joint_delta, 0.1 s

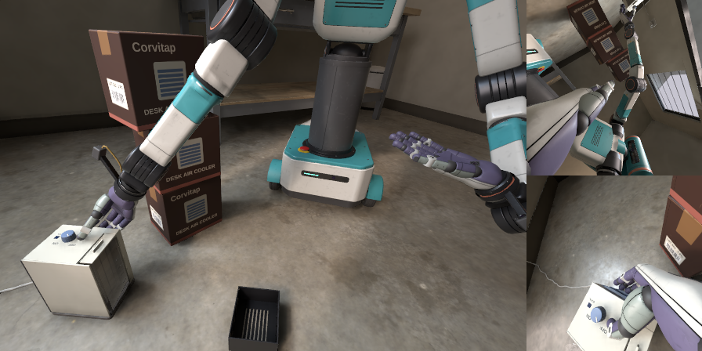R joints 82 -2 129 52 20 3 12, 593 -519 174, 74 -44 -51, -67 -42 -61, 63, tips 2 21 121, 21 98 121, 4 99 123, -12 99 120, -29 97 101. L joints 25 31 -20 70 151 -110 77, 420 187 457, 4 -35 93, 33 89 32, 27, tips 56 -104 74, 27 -141 92, 5 -150 97, -17 -142 92, -40 -121 80. Torso joints 8. Camera 919 -44 575, -85 -19 -49, -24 97 5

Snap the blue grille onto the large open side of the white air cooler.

R519473488552503485508516t503485503i500505499m500506500r500504500l500504498 L501499499497499499499501t500500500i500500500m500501501r500500500l500501500
